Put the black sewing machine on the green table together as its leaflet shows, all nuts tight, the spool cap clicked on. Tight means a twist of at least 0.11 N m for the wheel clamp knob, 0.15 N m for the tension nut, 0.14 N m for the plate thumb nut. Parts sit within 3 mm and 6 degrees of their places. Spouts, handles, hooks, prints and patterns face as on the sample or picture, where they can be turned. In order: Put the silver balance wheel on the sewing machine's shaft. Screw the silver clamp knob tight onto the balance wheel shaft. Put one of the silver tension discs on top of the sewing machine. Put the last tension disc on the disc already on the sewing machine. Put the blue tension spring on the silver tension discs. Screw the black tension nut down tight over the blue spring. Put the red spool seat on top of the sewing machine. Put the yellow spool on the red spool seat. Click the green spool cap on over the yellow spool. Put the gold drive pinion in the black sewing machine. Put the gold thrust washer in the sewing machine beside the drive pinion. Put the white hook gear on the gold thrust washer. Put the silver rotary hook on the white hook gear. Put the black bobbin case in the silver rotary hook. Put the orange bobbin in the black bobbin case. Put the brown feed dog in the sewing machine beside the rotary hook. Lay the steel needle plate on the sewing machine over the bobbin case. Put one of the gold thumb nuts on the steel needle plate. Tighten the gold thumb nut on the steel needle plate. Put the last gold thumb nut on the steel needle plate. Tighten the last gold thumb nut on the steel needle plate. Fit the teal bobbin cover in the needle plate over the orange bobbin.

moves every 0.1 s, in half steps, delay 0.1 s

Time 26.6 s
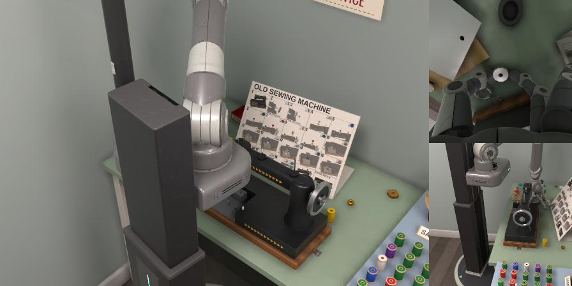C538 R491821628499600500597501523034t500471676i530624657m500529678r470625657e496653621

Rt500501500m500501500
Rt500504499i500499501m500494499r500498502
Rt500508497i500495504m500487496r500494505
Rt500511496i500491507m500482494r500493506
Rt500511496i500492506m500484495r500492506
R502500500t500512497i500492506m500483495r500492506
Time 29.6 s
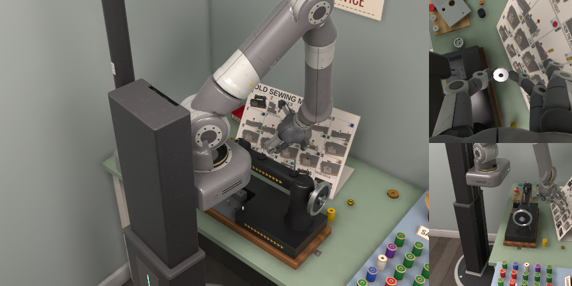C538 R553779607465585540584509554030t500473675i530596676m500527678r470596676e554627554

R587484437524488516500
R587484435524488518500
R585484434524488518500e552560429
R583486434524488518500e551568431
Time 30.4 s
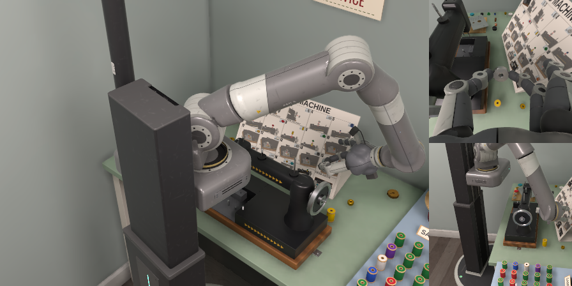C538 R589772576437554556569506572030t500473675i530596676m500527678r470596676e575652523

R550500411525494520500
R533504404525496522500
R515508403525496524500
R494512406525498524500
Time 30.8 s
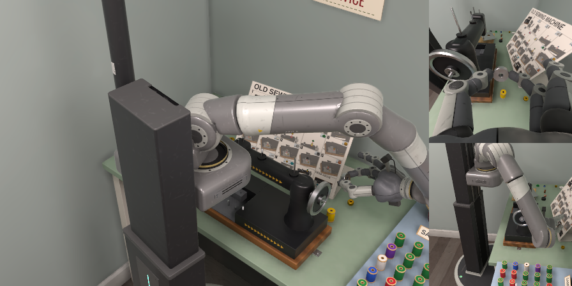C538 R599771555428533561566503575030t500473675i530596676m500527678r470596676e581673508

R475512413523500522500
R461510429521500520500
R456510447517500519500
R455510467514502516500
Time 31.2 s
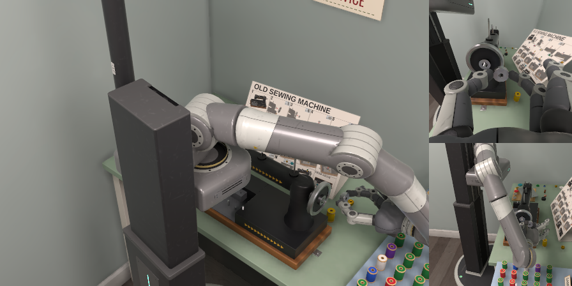C538 R593773536425511566566500575030t500473675i530596676m500527678r470596676e579691493

R458508481510502512500
R467504489507500507500
R479502493503500505500
R490500498
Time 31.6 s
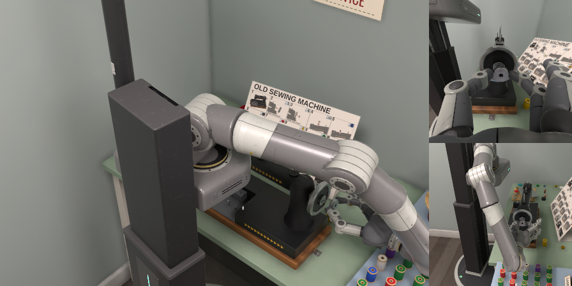C538 R585774532426501567567500574030t500473675i530596676m500527678r470596676e575696486

hold
R500500500502498500500
hold
hold
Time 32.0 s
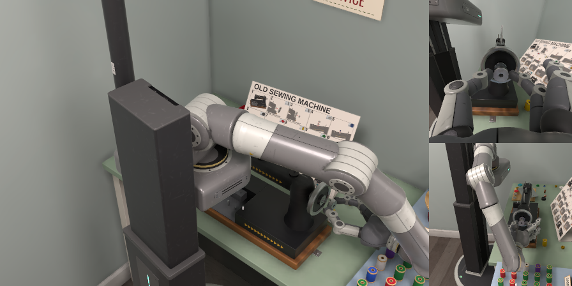C538 R584775532426499567567500574030t500473675i530596676m500527678r470596676e575697486

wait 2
R500498502
R495496503
R493496505
R493498507
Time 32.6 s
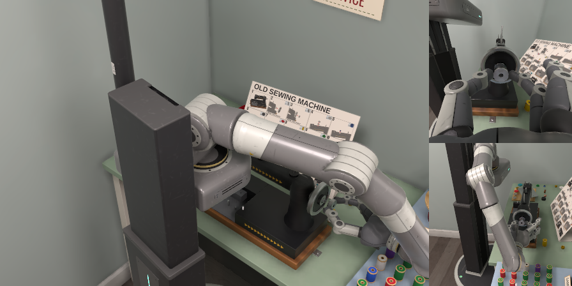C538 R584774532426499567567500574030t500473675i530596676m500527678r470596676e575696486

R493502507
R493504507
R493500505
R493498505
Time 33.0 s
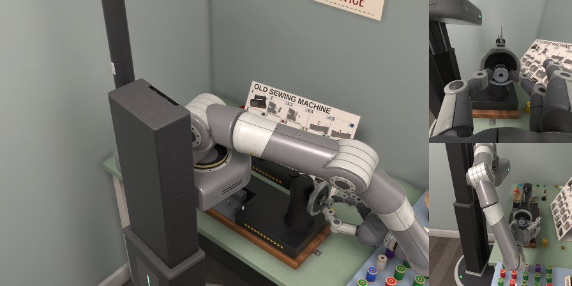C538 R582774534426499567567500574030t500473675i530596676m500527678r470596676e575695486

R493498505
R495500503
hold
hold
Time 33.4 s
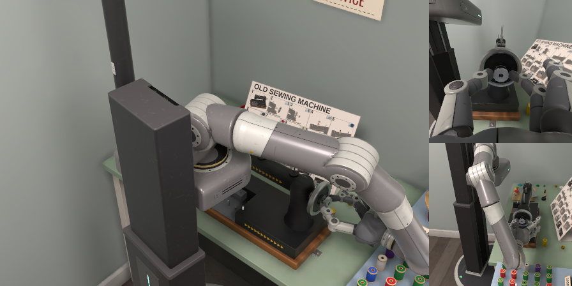C538 R581774535426499567567500574030t500473675i530596676m500527678r470596676e575694486

R499500504t500506498i500499500m500489497
R501504508t500501500i500499500m500498500
R508528515t500499500i500501500m500501500
R514544525t500499500i500501500m500502500
R518498525m500502500
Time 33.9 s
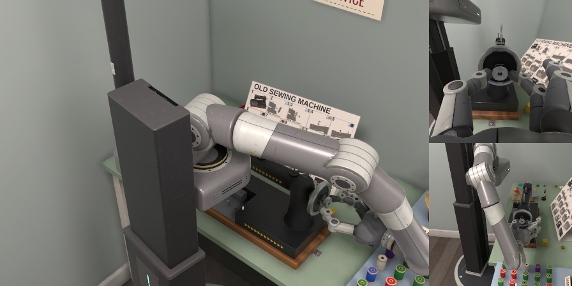C538 R581777535426499567567500574033t500470676i530595676m500526678r470596676e576697487

R514440516e504446511
R496420497t500507498
R480438483t500515497
R469492467t500509498i500503498r500504498
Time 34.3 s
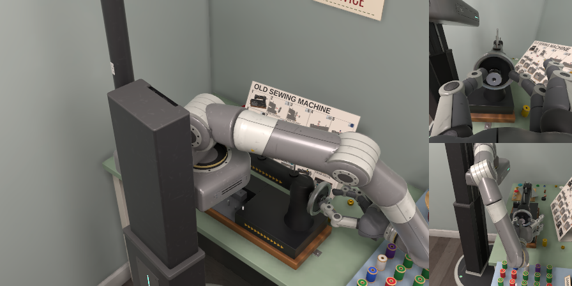C538 R583770537426500567567499574041t500464677i530596676m500528678r470596676e576690488

R468536461t500501500i500515491r500515492
R485566481i500517490r500520488
R503582505i500518488r500518488
R518558527t500498500i500511492m500485498
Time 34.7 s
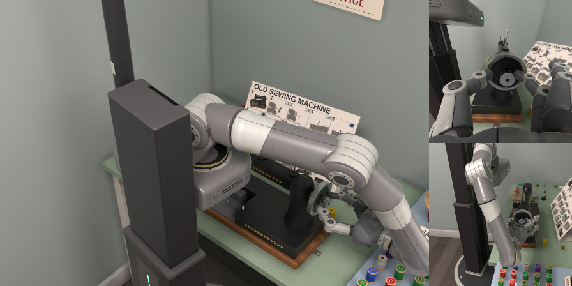C538 R578774532426499567567499574047t500471675i530608669m500541680r470609669e574693485

R532510539498500500500i500507495r500506496
R529462535i500506496m500498500r500505496
R515430519i500505496m500501500r500504497
R496420497
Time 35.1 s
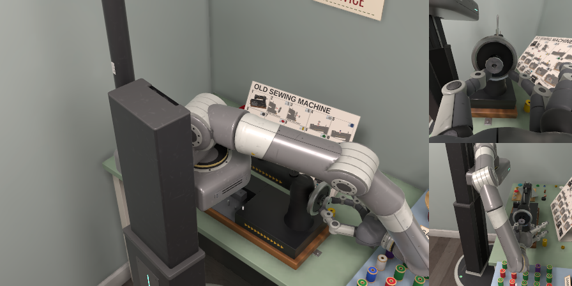C538 R583779538425500566566500575039t500465676i530621661m500527678r470620661e577699489

R479436480t500513498i500501499
R469490467t500509499r500501499
R469536463t500503500r500501499
R485568481i500504496
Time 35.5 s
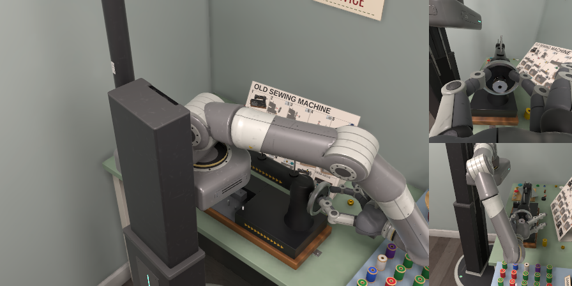C538 R579768534426500567567500574036t500469676i530621660m500529678r470623658e574687485

R503582505t500499500r500501499e516576517
R518558525i500504496m500486498
R532512539i500503497m500491498
R529462535m500498500
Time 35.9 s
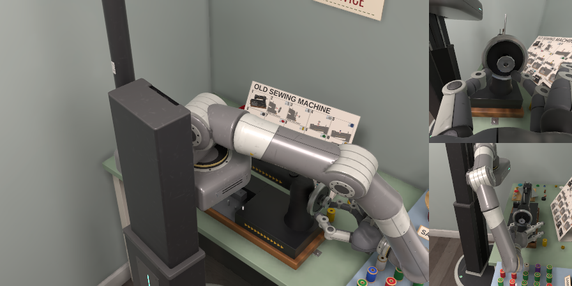C538 R580781534426499567567500574038t500469676i530621660m500530678r470624657e576700487

R515430519
R496418497i500503497
R478436482t500513498
R467490466i500503497
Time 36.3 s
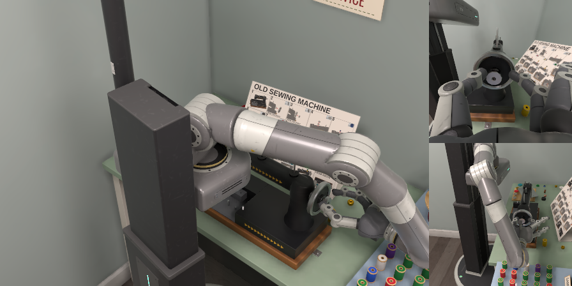C538 R583770537426500567567499574043t500462677i530620661m500528678r470624657e576690488

R468538461t500503500i500503497
R485568481i500503497
R503582507t500499500i500503497
R518558527i500503497m500485497
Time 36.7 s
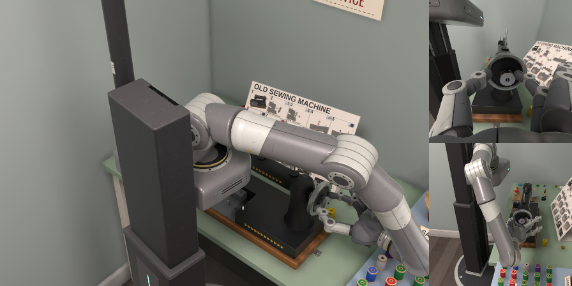C538 R578774532426499568568499574048t500470676i530618663m500541680r470624657e574693484

R532512539m500491498
R529462535i500505496m500498500
R517428519i500506495m500501500
R497418495i500506495e493424495
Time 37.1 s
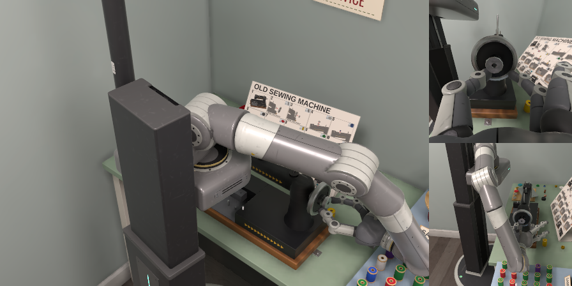C538 R583779538425500566566500575039t500465676i530616664m500527678r470624657e577699489

R479436480t500514498i500505496m500501500
R467490466i500505496
R468536461t500503500i500504496
R485570481
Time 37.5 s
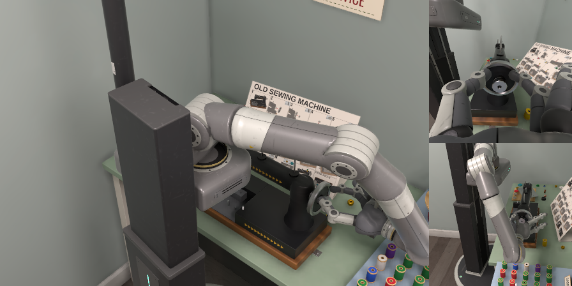C538 R579768534426500567567500574036t500469676i530622659m500528678r470624657e574686486

R503584505t500499500i500503497
R518558525i500503497m500486498
R532510539m500491499
R529462535m500498500
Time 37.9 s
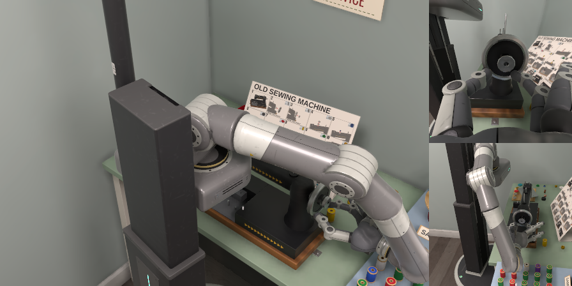C538 R580782535426499567567500574038t500469676i530621660m500530678r470624657e576700487

R515430519i500503497
R496418497
R479436480t500513498i500503497m500501500
R467490464i500503497
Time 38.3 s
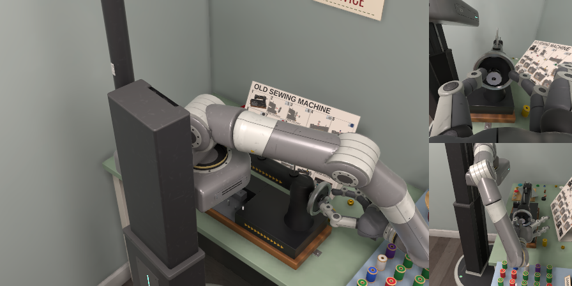C538 R582770538426500567567499574042t500463677i530619662m500528678r470624657e576690488

R468538461t500503500i500503497
R486570484i500503497
R503582507t500499500i500503497
R518556525i500504496m500485498
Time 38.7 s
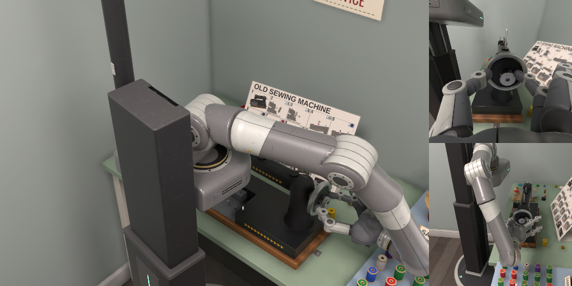C538 R578774532426499568568499574048t500470676i530617664m500541680r470624657e574693484

R533510537
R529462535i500506495m500498500
R515430521m500501500e504434513
R496420497
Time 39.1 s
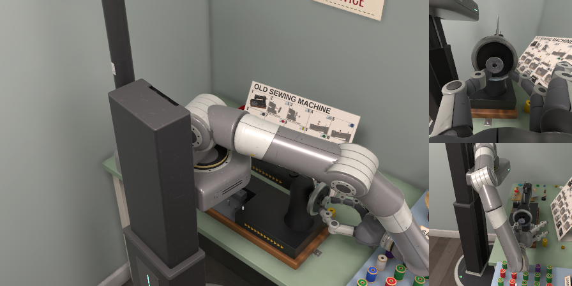C538 R583779538425500566566500575039t500465676i530616665m500527678r470624657e577699488

R479436480t500513498i500505496
R467490464i500505496
R468538461t500503500i500505496
R486570484i500504496
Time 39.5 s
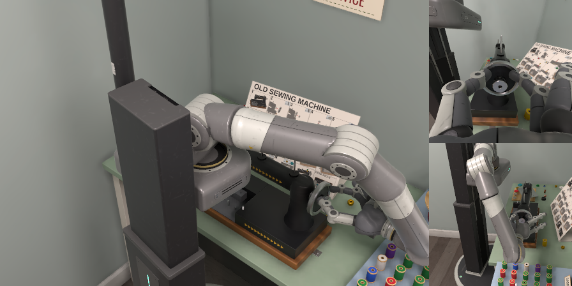C538 R579768534426500567567500574036t500469676i530620661m500529678r470624657e574687485

R501576504t500499500
R508528515m500485498
R515470519m500490498
R512466514m500497499
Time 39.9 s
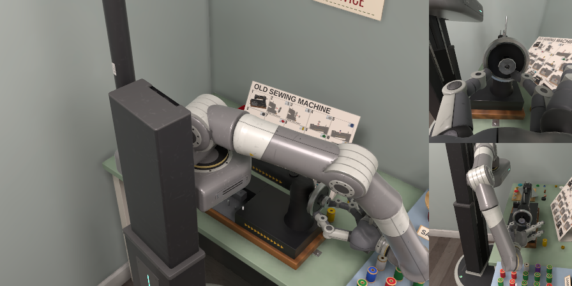C538 R579779534426499567567500574038t500469676i530624657m500531678r470624657e575697486

R503486507m500497499
Rm500499500
hold
R500500500
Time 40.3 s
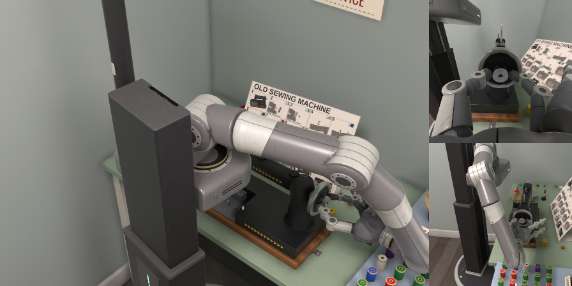C538 R580774536426500567567500574036t500469676i530624657m500528678r470624657e575693486

Rm500501500
hold
hold
R511528510
R519544519
